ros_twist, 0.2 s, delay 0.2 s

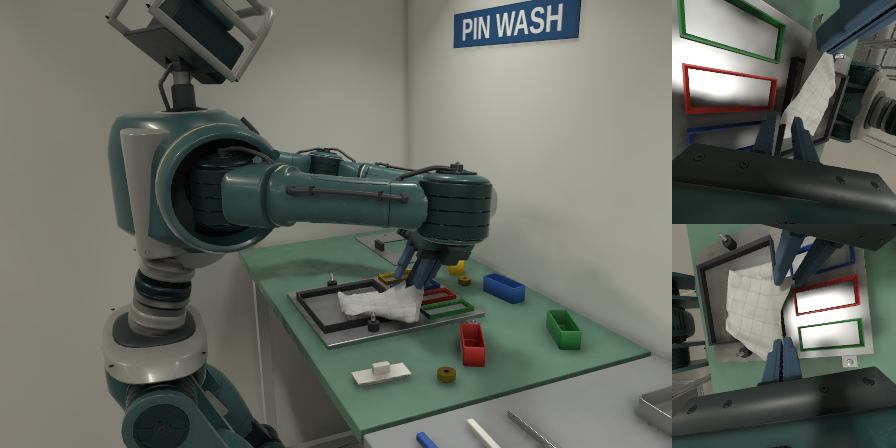R 424 -106 84, -23 38 -90, 97 8 -21, 2. L 438 -6 56, -60 -14 -79, -80 5 60, 22. Base. Camera -64 -991 484, 33 91 -27, 94 -35 -4

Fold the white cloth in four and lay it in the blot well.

right_twist: {linear: {x: 0.000, y: 0.000, z: 0.000}, angular: {x: 0.00, y: 0.00, z: 0.00}}
right_gripper: {position: 0.000}
left_twist: {linear: {x: 0.000, y: 0.000, z: 0.000}, angular: {x: 0.00, y: 0.00, z: 0.00}}
left_gripper: {position: 0.023}
cmd_vel: {linear: {x: 0.000, y: 0.000}, angular: {z: 0.00}}
